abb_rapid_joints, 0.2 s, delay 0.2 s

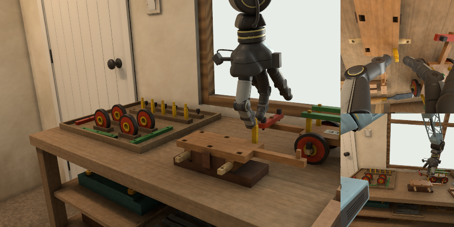R joints 34 51 -1 81 8 43 -50, 736 -443 966, 11 2 -99, 98 16 12, 24, tips 0 -25 176, 30 124 157, 0 22 178, -30 124 157. Torso joints 603. Camera 123 -890 1181, 60 76 -26, 77 -63 -6
MoveAbsJ [34.3,51.4,-1.1,81.2,8.5,43.2,-49.9], vmax, fine, tool0;
g_MoveTo 24.1;
Set_thumb [0.0,-24.9,176.2];
Set_index [30.3,124.4,157.3];
Set_middle [0.0,22.4,178.0];
Set_ring [-30.3,124.4,157.4];
Set_torso [602.9];

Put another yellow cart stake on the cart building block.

MoveAbsJ [30.7,46.6,-1.7,84.4,7.9,44.7,-46.2], vmax, fine, tool0;
g_MoveTo 23.6;
Set_thumb [0.0,-25.0,176.3];
Set_index [30.3,124.3,157.4];
Set_middle [0.0,22.2,177.9];
Set_ring [-30.3,124.3,157.5];
